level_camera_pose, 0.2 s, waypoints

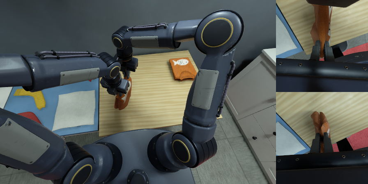R -61 525 404, -2 100 -5, 95 0 -32, 7. L -94 525 297, 4 99 10, 95 0 -32, 9. Base. Camera 789, 0 87 50, 100 0 0
R485631351498600495595500468007 L477631324504599510595500468009 B500500500

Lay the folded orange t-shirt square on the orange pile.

R488631350497600495589500454006 L475631325505599509589500454008
